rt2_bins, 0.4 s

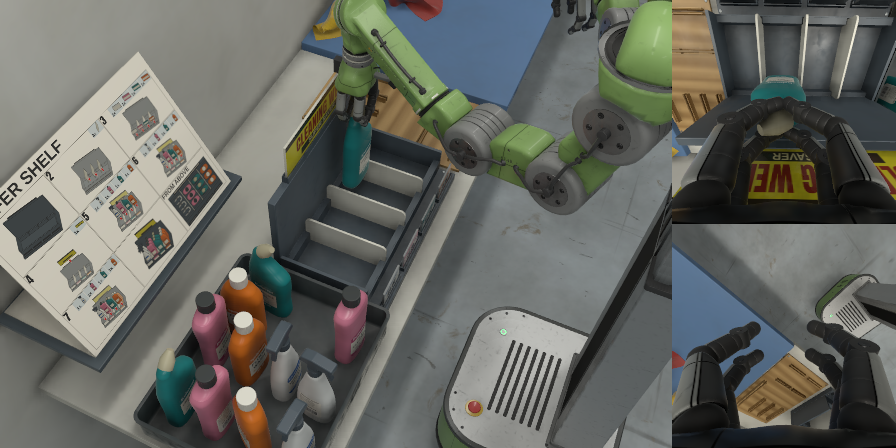R 250 -539 211, 0 0 -100, -70 71 0, 50, tips 18 -33 146, 18 33 147, -18 33 147, -18 -33 146. L 554 23 257, 0 -1 -100, 1 100 -1, 0, tips 19 5 146, 18 -7 146, -18 -6 146, -18 6 146. Base. Camera 125 1020 1311, 26 -55 -79, -90 -43 0

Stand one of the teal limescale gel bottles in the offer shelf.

0 128 128 128 128 128 128 154 128 128 128 128 128 128 128 128 128 128 128 128 130 128 91 128 128 128 255 128 128 128 128 128 128 128 128 128 128 128 128 128 128 128
